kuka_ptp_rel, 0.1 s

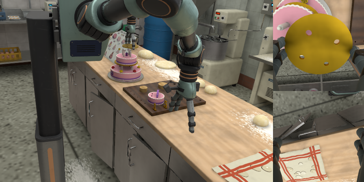R joints -28 119 130 -88 51 137, 359 -359 267, 0 0 -100, 0 100 0, 126, tips 0 -75 146, 12 74 147, -12 74 147. L joints 24 62 67 56 -101 73, 448 651 262, 1 0 -100, 5 -100 0, 110, tips 0 64 147, 12 -63 148, -12 -62 147. Torso joints 928. Base. Camera -56 -1075 727, 29 86 -41, 96 -29 6

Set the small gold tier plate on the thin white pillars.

L: PTP_REL {A1 2.96, A2 -0.91, A3 -5.23, A4 -3.21, A5 1.26, A6 -2.31}
L: GRIP(94.9)
